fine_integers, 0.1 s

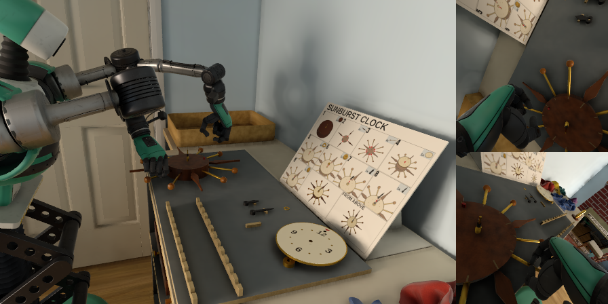R 413 36 32, 1 0 -100, 46 -89 0, 0, tips 17 36 106, 19 54 109, 7 45 63, -10 43 56, -22 42 51. L 595 106 125, -44 35 -83, -85 14 51, 7, tips 17 -31 107, 18 -63 108, 7 -44 74, -10 -40 66, -21 -39 60. Base. Camera 331 -892 457, 30 89 -34, 95 -31 3
41256,3581,3205,-30520,-7433,-190,0,1738,3635,10621,1917,5369,10853,686,4466,6318,-1006,4345,5556,-2198,4203,5062,59516,10567,12542,17761,-22698,-8518,743,1749,-3086,10680,1769,-6296,10817,664,-4362,7426,-983,-4017,6592,-2094,-3909,5978,0,0,0

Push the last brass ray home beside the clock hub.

41584,3761,3187,-30511,-7438,-225,6,1815,4140,10362,1964,4912,10553,688,4473,6318,-1018,4372,5537,-2160,4203,5063,59514,10552,12555,17762,-22699,-8518,786,1744,-3093,10679,1818,-6232,10805,660,-4381,7366,-988,-4006,6571,-2066,-3913,5986,4,-7,1
